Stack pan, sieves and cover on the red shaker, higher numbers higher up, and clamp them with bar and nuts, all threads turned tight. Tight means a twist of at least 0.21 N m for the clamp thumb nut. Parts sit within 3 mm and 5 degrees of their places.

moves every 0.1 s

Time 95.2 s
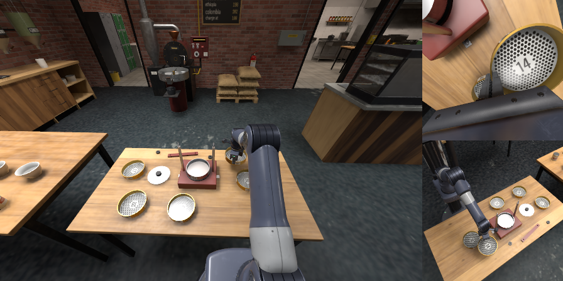C540 R537675401499600500531500595003e539570334

R482474444500502500500
R480478440500502500500
R479481440
R476483440
R473484441
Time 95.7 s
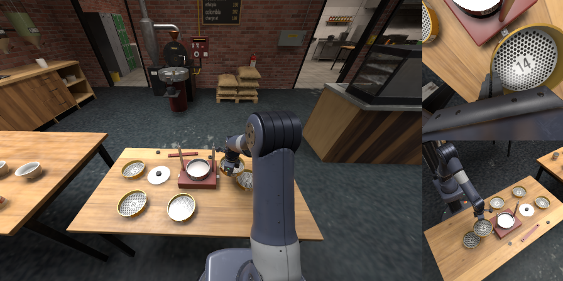C540 R525665370499600500533500594003e534548312

R467486445500498500500
R460487451500495500500
R451491463499492500500
R443494475500489500500
R439499492500486500500
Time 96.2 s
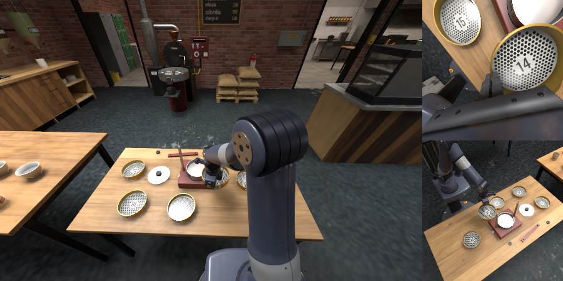C540 R499660350500600500520500598003e524540297

R438502505500485500500
R448506517500487501500
R462508527501491501500
R480510538501495501500
R494511546
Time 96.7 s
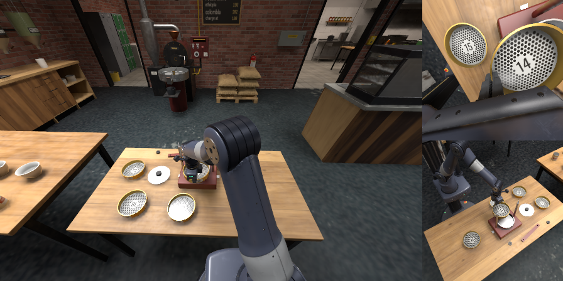C540 R479664363500600499502501600003e512549306

R501511546
R502509539
R501505527
R501502516
R501500506
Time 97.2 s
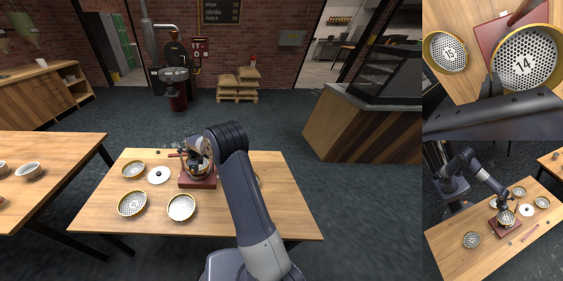C540 R479668379500600499502501600003e510559318

R501499501
hold
hold
R501498499501500500500
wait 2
R502503499
R503508499
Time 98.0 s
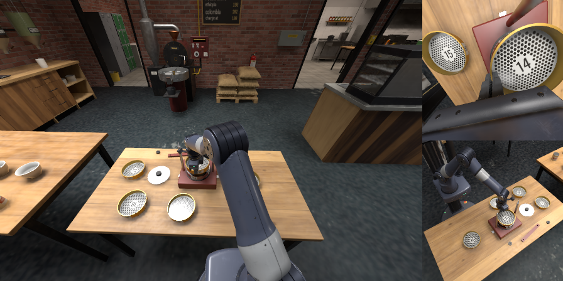C540 R479669379500600500502500600003e510560318

R502510500
R501510499
R501508499
R501505499
hold
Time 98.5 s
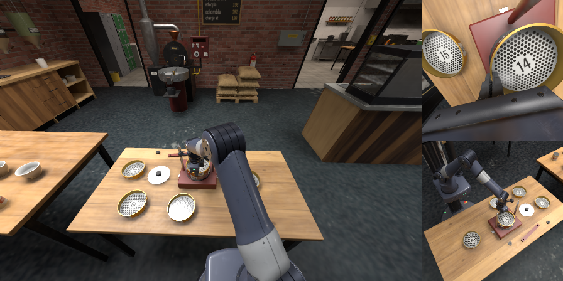C540 R479674379500600500502500600003e509562320

hold
R501499499
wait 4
R502499499
hold
hold
hold
R501499499500500500531
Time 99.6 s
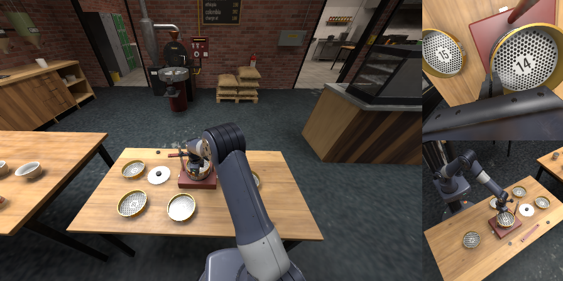C540 R480675379500600500502500600003e509562320

hold
hold
hold
hold
hold
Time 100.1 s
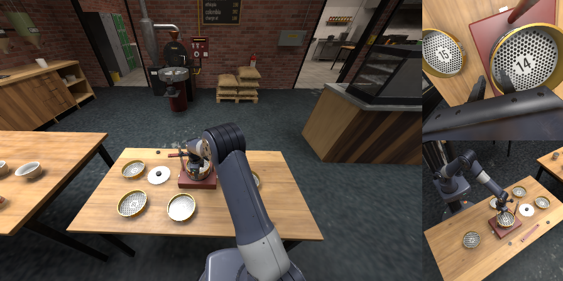C540 R480675379500600500502500600034e509562320

hold
hold
R501487499
R500474498
R498466491
R495464481
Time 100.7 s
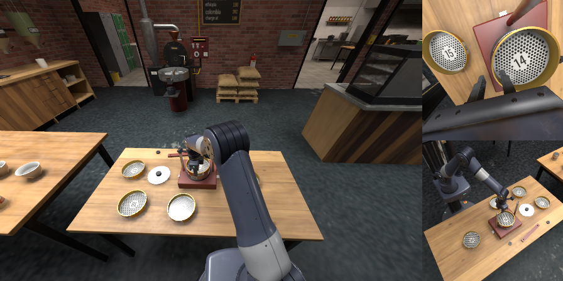C540 R479666377500600500502500600034e510557316

R489471466
R484483452
R481497443
R481509439500499500500
R482520442
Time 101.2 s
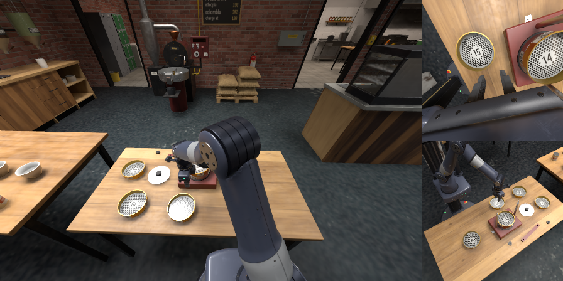C540 R470660352500600501502499600034e509546300

R482529445
R484536448499501500500
R486540453
R489538465
R493533477
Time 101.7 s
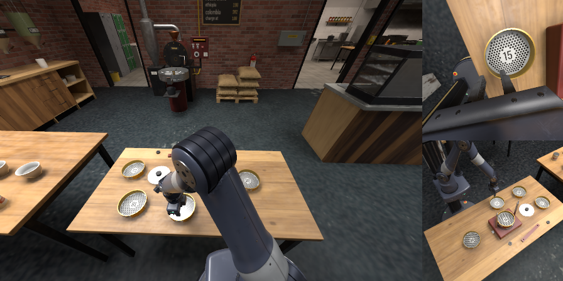C540 R461679326500600501502499600034e497550295

R497524488
R499514495
R501506498
R501501500
hold
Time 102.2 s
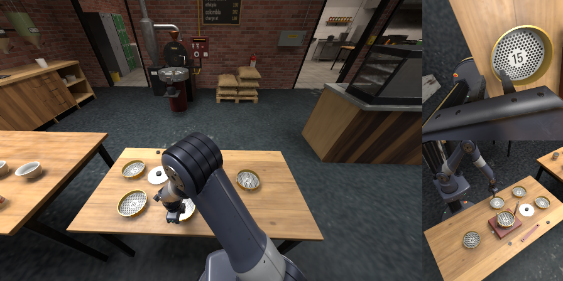C540 R460687323500600500502500600034e492554297

hold
hold
hold
R500507500
R498515500
R498520500
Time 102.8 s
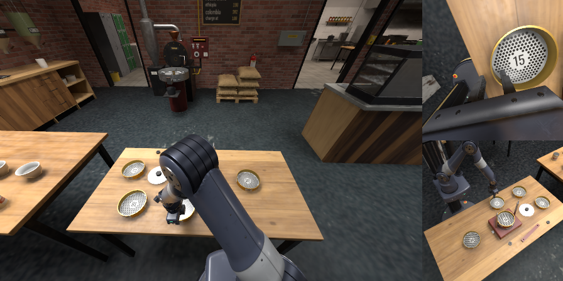C540 R460691323500600500502500600034e490556298

R499521500
R500517500
R501510499
R501504499
hold
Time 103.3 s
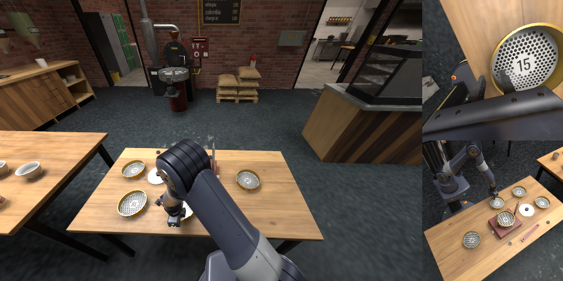C540 R459698323500600500502500600034e486562301

hold
R501500500500500500466
hold
hold
hold
hold
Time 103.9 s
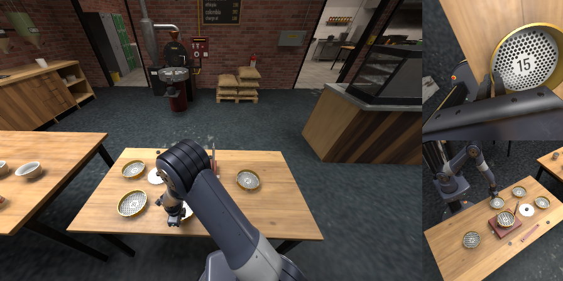C540 R459698323500600500502500600006e486562301

hold
hold
hold
R501492499
R501481499
R503465502
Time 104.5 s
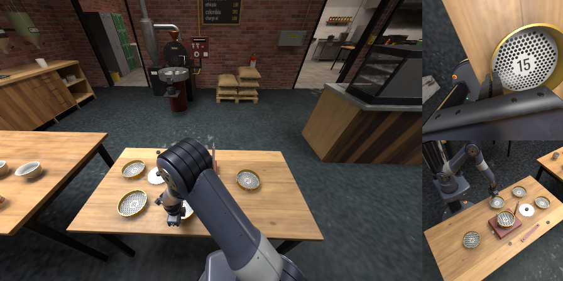C540 R459694323500600500502500600004e488559300

R508449506
R514441512
R520441519
R525446528
R528452536
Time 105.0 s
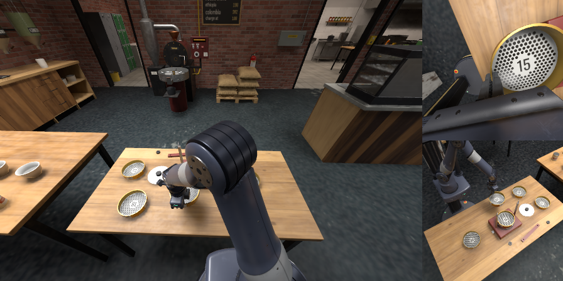C540 R468665332500600500502501600004e507543292

R528464546
R526479555
R520494561
R511506564
R505512561
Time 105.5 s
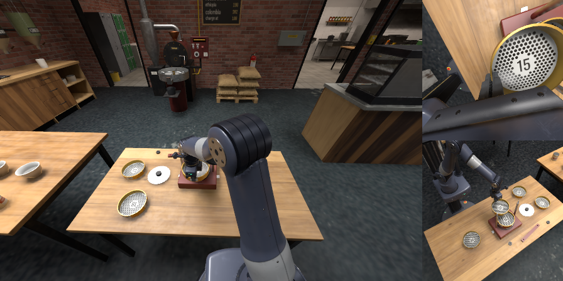C540 R479656361500600499502501600004e513546303

R502512551
R502508536
R501505523
R501502511
R500500504
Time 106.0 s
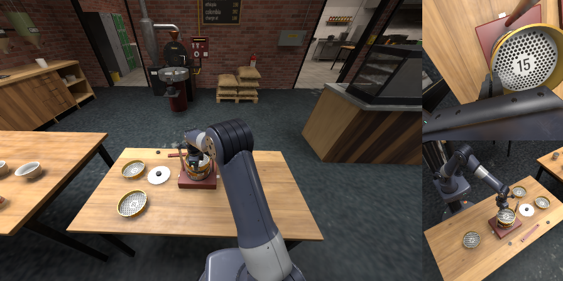C540 R480661379500600499502501600004e511556315

hold
R501499499
hold
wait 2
R500503499
R500508498501501501500
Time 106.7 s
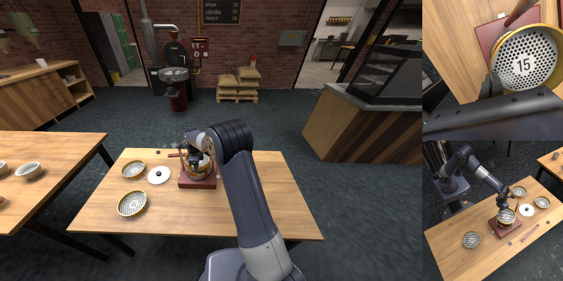C540 R480661379500600500502500600004e511556316

R500510498
R501509499501500500500
R501507500
R501505500
R501502499
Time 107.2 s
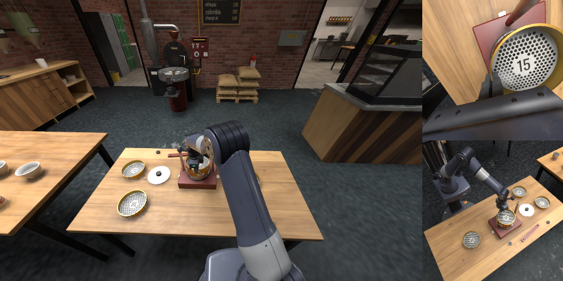C540 R479667379500600500503500600004e510559317

hold
hold
hold
R501499499500500501531
hold
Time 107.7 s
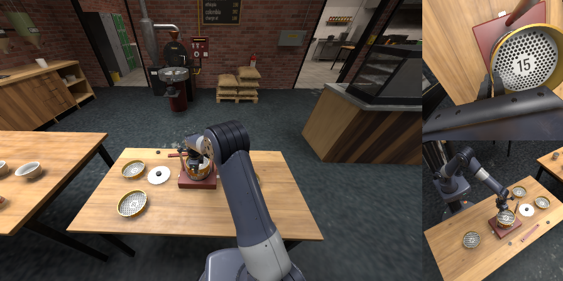C540 R479667379499600500503500600012e510558317

hold
hold
hold
hold
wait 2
R501488499
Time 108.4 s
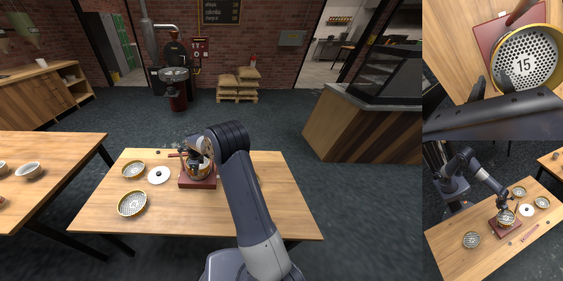C540 R479667379499600500503500600035e510558317

R502475499
R506466497500502500500
R512461495500504500500
R524455491500508500500
R536456487500512500500
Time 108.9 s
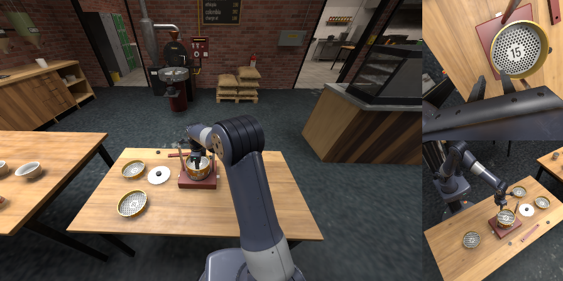C540 R485649377499600501509499600035e517549309

R548467485500517500500
R557483486499521500500
R561501489499522500500
R561516492500522500500
R558529496500520499500
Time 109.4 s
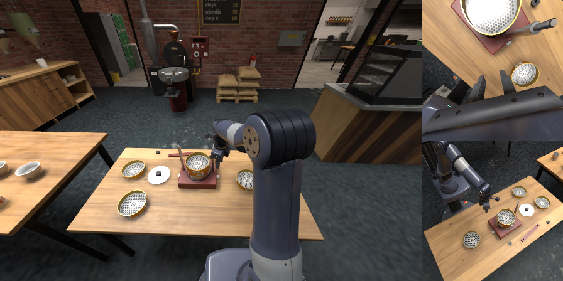C540 R515643371499600501545500589035e531540300

R552538500500517499500
R546546504500514499500
R541550506500512500500
R537553506500511500500
R533552506500509499500
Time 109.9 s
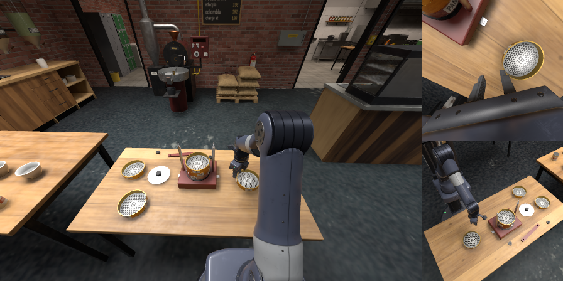C540 R539668373499600500567501574035e540549314

R525547505500506499500
R517538503500504500500
R509525501501503500500
R504515500
R501506499
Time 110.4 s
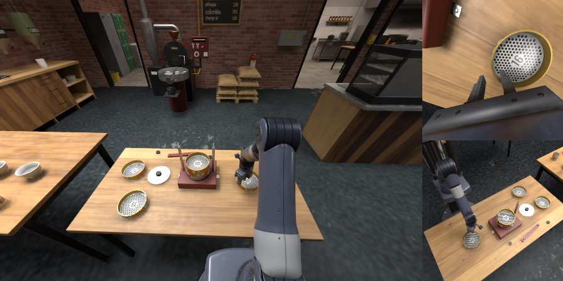C540 R547686375499600500573500568035e544559325

hold
hold
hold
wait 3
R499499500
hold
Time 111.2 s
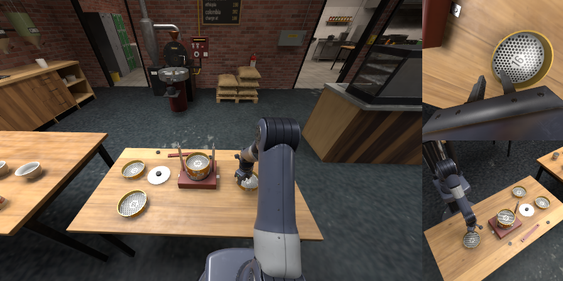C540 R547687375499600501573500569035e544559325

hold
hold
R501506498
R501514497
R501520497499500499500
R501522498
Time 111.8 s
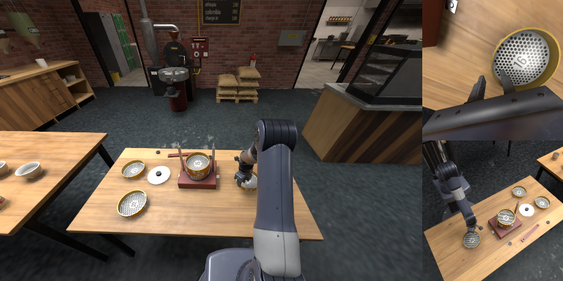C540 R547692374500600500573500569035e544563328

R500517499
R500510499
hold
hold
hold
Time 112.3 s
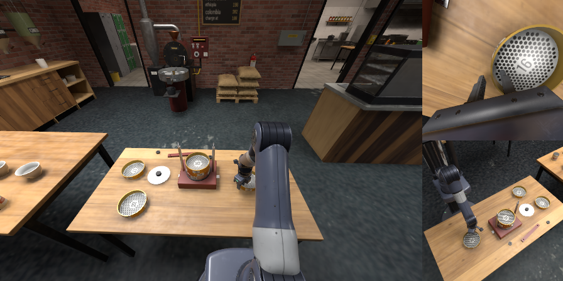C540 R547698374500600500573500569035e544566331

R501500499500500500466
hold
hold
R500499499
hold
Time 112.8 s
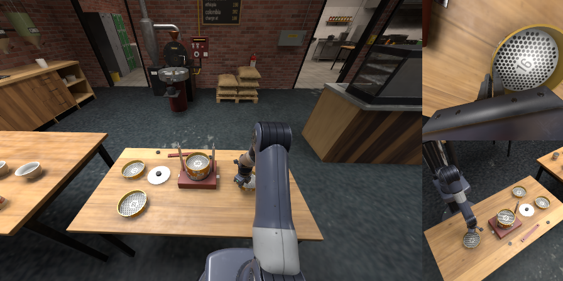C540 R547698374500600500573500569004e544566331

hold
hold
hold
R500493499
R500483499
R498471498501499500500
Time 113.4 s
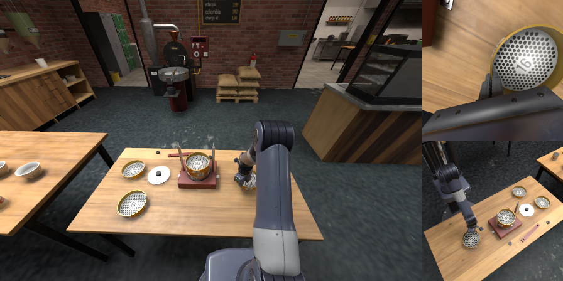C540 R547693374500600499573500569003e544564330

R493462495501498500500
R486456490501496500500
R478457484500493500500
R469459479500490500500
R463463475500488500500
